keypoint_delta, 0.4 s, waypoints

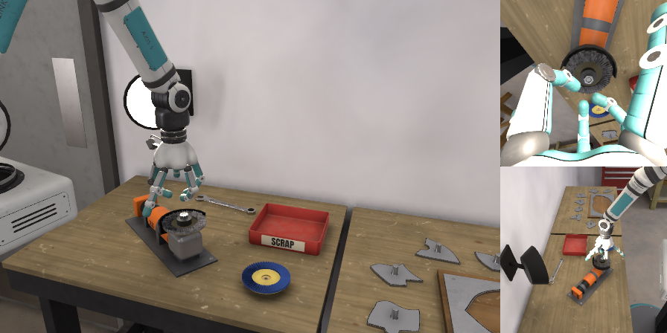R -177 440 901, 0 100 0, 99 0 -13, 27, tips 0 -22 133, 112 -36 129, 13 17 133, -13 17 132, -112 -36 129. Base. Camera 1480, 0 37 93, 100 0 0

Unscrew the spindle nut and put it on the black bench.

R505513503512500531490499468t500500500i500500500m500500500r500500500l500500500
